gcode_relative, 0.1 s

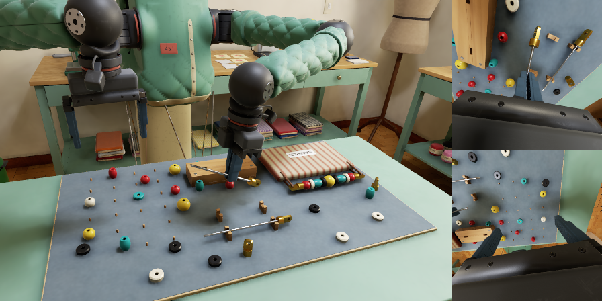R 813 -357 219, 0 0 -100, 0 -100 0, 110. L 863 -120 104, -3 -14 -99, 100 3 -4, 4. Camera 1409 -410 500, -79 39 -48, 43 90 4

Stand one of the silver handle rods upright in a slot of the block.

T1 G91 G1 X0.0 Y0.1 Z0.0
T2 G91 G1 X-7.2 Y-2.0 Z5.3 A-3.9 B0.8 C1.3 S0.0
